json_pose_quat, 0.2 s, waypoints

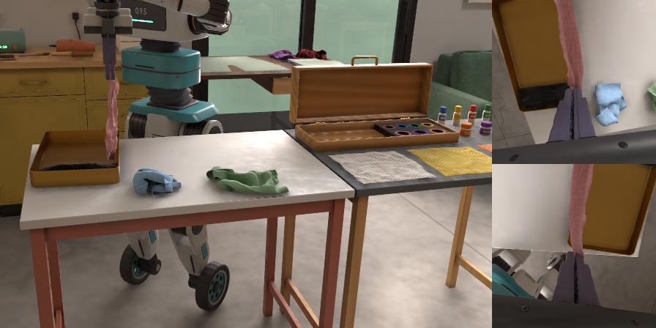R 356 36 285, 1 -1 -100, 65 -76 1, 2. L 512 169 285, 0 -1 -100, -65 76 -1, 2. Base. Camera 1747 1252 618, -83 -43 -35, -47 88 3
{"right": {"position": [0.356, 0.036, 0.285], "rotation": [0.006, 0.938, 0.346, 0.004], "gripper": 0.002}, "left": {"position": [0.512, 0.169, 0.285], "rotation": [0.001, 0.344, -0.939, 0.006], "gripper": 0.002}, "base": [0.000, 0.000, 0.000]}

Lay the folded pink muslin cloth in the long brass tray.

{"right": {"position": [0.354, 0.037, 0.280], "rotation": [0.000, 0.939, 0.345, -0.002], "gripper": 0.000}, "left": {"position": [0.512, 0.172, 0.280], "rotation": [-0.001, 0.344, -0.939, -0.001], "gripper": 0.004}}
